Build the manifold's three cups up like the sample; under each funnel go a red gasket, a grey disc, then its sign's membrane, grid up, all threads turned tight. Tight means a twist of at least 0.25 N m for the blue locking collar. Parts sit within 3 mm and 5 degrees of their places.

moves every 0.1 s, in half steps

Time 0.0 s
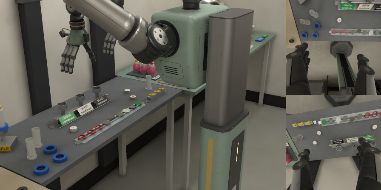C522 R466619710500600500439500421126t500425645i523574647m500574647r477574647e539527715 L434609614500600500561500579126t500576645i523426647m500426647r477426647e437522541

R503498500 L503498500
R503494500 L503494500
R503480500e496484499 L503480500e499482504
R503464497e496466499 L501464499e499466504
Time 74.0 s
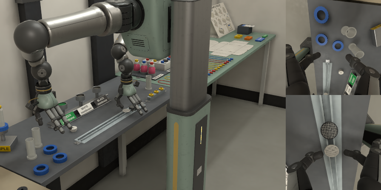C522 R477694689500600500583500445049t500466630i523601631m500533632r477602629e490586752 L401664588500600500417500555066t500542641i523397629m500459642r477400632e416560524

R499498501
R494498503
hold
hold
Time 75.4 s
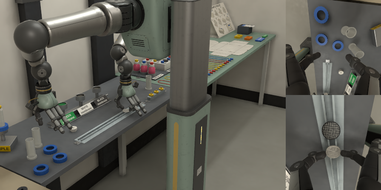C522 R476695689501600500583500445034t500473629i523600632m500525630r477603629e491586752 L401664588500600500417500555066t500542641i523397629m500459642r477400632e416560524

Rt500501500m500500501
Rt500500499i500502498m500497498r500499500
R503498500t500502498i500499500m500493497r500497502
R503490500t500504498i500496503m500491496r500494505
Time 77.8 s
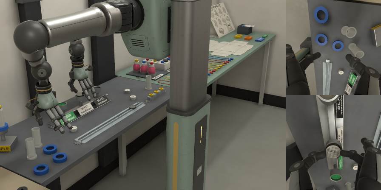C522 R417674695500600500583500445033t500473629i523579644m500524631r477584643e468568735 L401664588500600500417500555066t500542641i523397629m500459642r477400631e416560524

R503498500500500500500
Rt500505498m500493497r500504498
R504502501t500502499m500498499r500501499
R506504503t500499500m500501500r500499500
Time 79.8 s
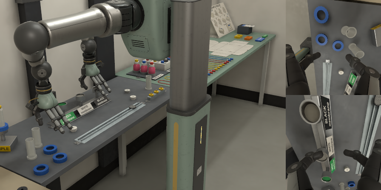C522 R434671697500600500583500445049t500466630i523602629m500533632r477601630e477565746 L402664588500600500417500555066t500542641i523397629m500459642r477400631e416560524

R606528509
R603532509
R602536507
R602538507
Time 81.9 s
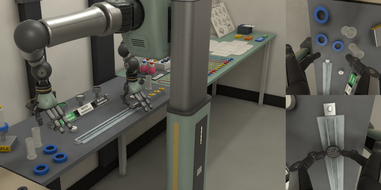C522 R484695701500600500583500445037t500471629i523602630m500526630r477602629e504584761 L401664588500600500417500555066t500542641i523397629m500459642r477399631e416559524

Rt500505500i500501499m500495500
Rt500501501m500500501r500501499
Rt500500499i500501500m500497498r500499500
Rt500502498i500496504m500493497r500498502
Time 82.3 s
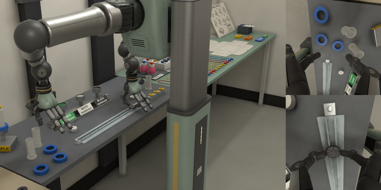C522 R484695701500600500583500445033t500473629i523603629m500524631r477601631e504584761 L401664588500600500417500555066t500542641i523397629m500459642r477399631e416559524

R503492500t500504498i500494505m500491496r500495504e494490500
R500482500i500494505r500494505
R489470505t500506498i500494505m500491497r500493505
R476460512i500494505r500494505
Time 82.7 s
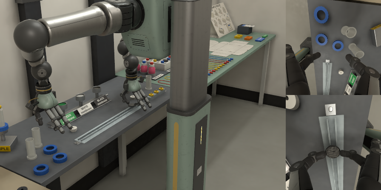C522 R482692701500600500583500445033t500473629i523597634m500523630r477594636e503581762 L401664588500600500417500555066t500542641i523397629m500459642r477399631e416559524

R459454520i500494505r500495504
R443450527i500494504r500494504
R434450530r500497502
R432450533
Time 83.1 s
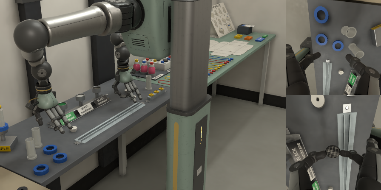C522 R470681707500600500583500445033t500473629i523589640m500523631r477586642e501572763 L401664588500600500417500555066t500542641i523397629m500459642r477399631e416559524

R427452534i500496502e477454497
R426456535i500495503r500503498
R426460535
R423464535i500495503
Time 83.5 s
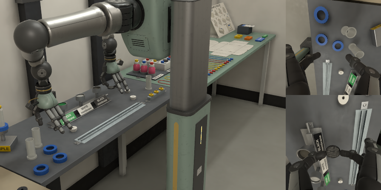C522 R456672713500600500583499445033t500473629i523586642m500523631r477586642e496564762 L401664588500600500417500555066t500542641i523397629m500459642r477399631e416559524

R422472537
R424484534
R440506527501500501500
R461524518
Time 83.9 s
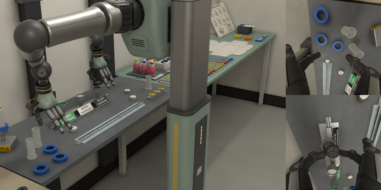C522 R437669721500600500583499445033t500473629i523582644m500523631r477586642e490562758 L401664588500600500417500555066t500542641i523397629m500459642r477399631e416559524

R484528510
R499524504
hold
R503504500
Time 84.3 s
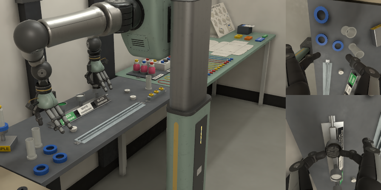C522 R435674723500600500583500445033t500473629i523582644m500523631r477586642e488565757 L401664588500600500417500555066t500542641i523397629m500459642r477399631e416559524

R503500500
hold
Rt500505498m500493497r500502499
R504502499t500502499m500498499r500501500
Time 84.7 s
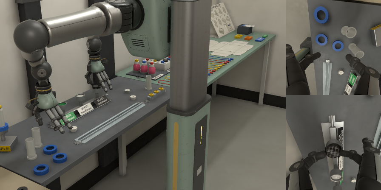C522 R435674723500600500583500445033t500473629i523582644m500523631r477586642e488565757 L401664588500600500417500555066t500542641i523397629m500459642r477399631e416559524

R507504499t500499500m500501500
R506506500r500499500
R503504500t500498500m500501500
Rt500497500i500507496m500504500r500506496
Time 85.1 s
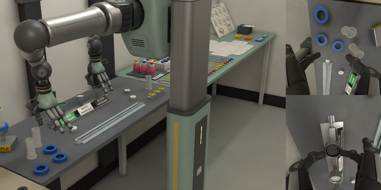C522 R435675722500600500583500445035t500472629i523582644m500524631r477582644e488566757 L401664588500600500417500555066t500542641i523397629m500459642r477399631e416559524

Rt500497500i500512493m500505500r500510494
Ri500515490r500516489
Ri500513490r500510492
Ri500510492
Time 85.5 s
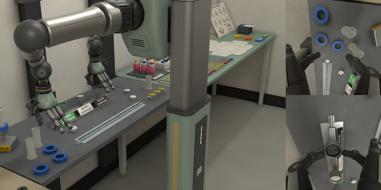C522 R435675722500600500583500445041t500469629i523597634m500529631r477595635e488566757 L401664588500600500417500555066t500542641i523397629m500459642r477399631e416559524

Rr500507494
Ri500504497m500501500
R503490500t500496501m500504501
R503480500t500493506m500508506r500502498
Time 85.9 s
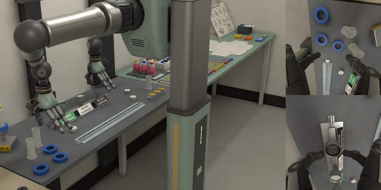C522 R435674722500600500583500445045t500468630i523601630m500531631r477602630e488565757 L401664588500600500417500555066t500542641i523397629m500459642r477399630e416559524

R503472500t500490510i500501499m500510510e499478501
R503470500t500490512m500510513
R503474500t500490510m500511510
R503482500t500489507i500502498m500511506
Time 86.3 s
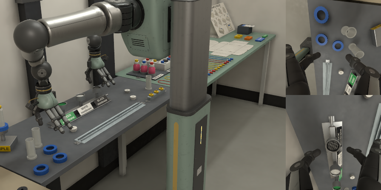C522 R435668722500600500583500445072t500455643i523601631m500545645r477602629e489561757 L401664588500600500417500555066t500542641i523397629m500459642r477399630e416559524

Rt500489503m500511502
Rt500489501m500511501
Rt500488500m500511500
R503498500t500487500m500511500
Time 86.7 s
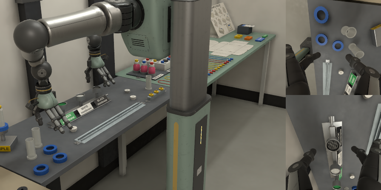C522 R435668722500600500583500445099t500441645i523601631m500558647r477602629e489560757 L401664588500600500417500555066t500542641i523397629m500459642r477399630e416559524

Rt500488500m500511500
Rt500490500m500512500
Rt500489500m500511500
Rt500494501
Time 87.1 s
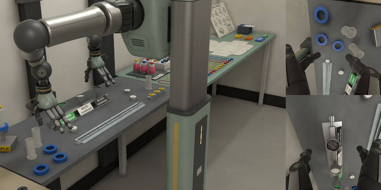C522 R435668722500600500583500445126t500428645i523601631m500573647r477602629e489560757 L401664588500600500417500555066t500542641i523397629m500459642r477399630e416559524

Rt500496500
hold
Rt500498499 Lr500498498
hold
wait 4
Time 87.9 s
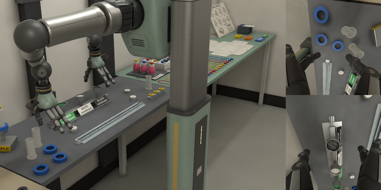C522 R435668722500600500583500445126t500425645i523601631m500575647r477602629e489560757 L401664588500600500417500555066t500542641i523397629m500459642r477399630e416559524

R515498510499494499500t500502500i500502498m500498500
R531498520499488499500t500506500m500494500
R546498533499486499500t500509500m500491500
R560496542499486499500t500510500m500490500
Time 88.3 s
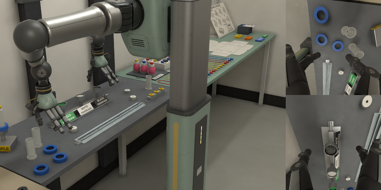C522 R441668726501600499587499451120t500430645i523600631m500568647r477602629e494559761 L401664588500600500417500555066t500542641i523397629m500459642r477399630e416559524

R571496551499486499500t500510500m500490500
R580496557499486499500t500508500m500490500
R584496561500486500500t500507500m500496500
R582496559500488500500t500506500m500496500e584484530
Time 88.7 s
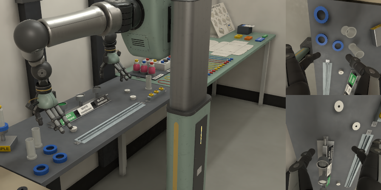C522 R457667738502600499592498460099t500440645i523600631m500557647r477602629e512557769 L401664588500600500417500555066t500542641i523397629m500459642r477399630e416559524

R585498560500488500500t500499500i500502498m500499500
R585496560501486499500t500498500i500501499m500492500r500498502
R584498558501486499500t500498499i500502498m500499499r500501500
R582498559500486500500t500503499m500499499
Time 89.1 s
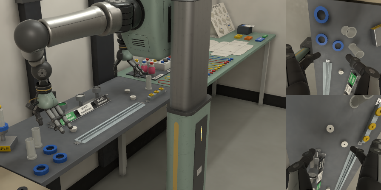C522 R475666752502600499595498470095t500440646i523600632m500553647r477602630e533555773 L401664588500600500417500555066t500542641i523397629m500459642r477399630e416559524

R584500558500486500500t500503500m500497500r500500499e596508502
R582502559500488500500t500507501i500501499m500491501r500498502e593510493
R582502559500488500500t500502500i500503497m500501500r500501499e589510489
R578502555501486499500i500504496m500503500r500504497
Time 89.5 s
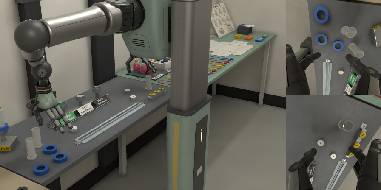C522 R493667765502600499598498480086t500445646i523599633m500549647r477600632e555557772 L401664588500600500417500555066t500542641i523397629m500459642r477399630e416560524

R567504546501486499500i500504496r500503497
R553506538500486500500i500503498
R536510526500486500500
R522510515503488500500i500504496
